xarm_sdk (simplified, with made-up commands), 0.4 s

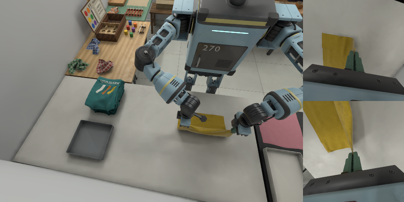R 485 -151 940, 2 -1 -100, 100 0 2, 3. L 480 128 942, 1 -1 -100, 100 1 1, 3. Base. Camera 837 -239 1741, -50 -13 -86, -19 98 -3
right.set_servo_cartesian([484.8, -150.8, 940.5, 178.8, 0.6, 89.8])
right.set_gripper_position(22)
left.set_servo_cartesian([479.8, 128.0, 942.4, 179.2, 0.5, 90.7])
left.set_gripper_position(22)
base.move(0.0, 0.0, 0.0)

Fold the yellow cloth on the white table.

right.set_servo_cartesian([459.1, -151.1, 934.6, 175.8, 0.2, 89.8])
right.set_gripper_position(43)
left.set_servo_cartesian([450.7, 128.1, 936.5, 176.1, 0.6, 90.6])
left.set_gripper_position(44)
base.move(-0.2, 0.1, 0.0)
